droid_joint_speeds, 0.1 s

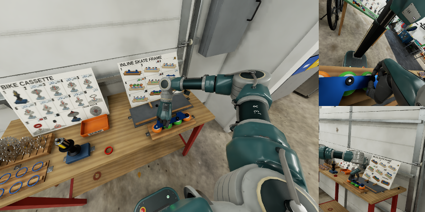R joints 90 54 -108 95 123 -86 -114, 424 -206 49, 0 -1 -100, -85 52 -1, 6, tips 18 32 106, 18 62 108, 6 44 69, -10 40 61, -21 40 55. Torso joints 704. Base. Head -23 48. Camera 126 -35 574, 62 -26 -74, -39 -92 0

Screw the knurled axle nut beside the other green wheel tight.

[0.16, 0.57, -0.23, 0.44, 0.12, 1.19, 1.44, 1.00, 0.000, 0.000, 0.000, 0.000, 0.000, 0.000, 0.000, 0.000, -0.011, 0.000, 0.000, -0.009, -0.008, 0.005, -0.013, -0.006, 0.000, 0.000, 0.00, 0.00, 0.00]
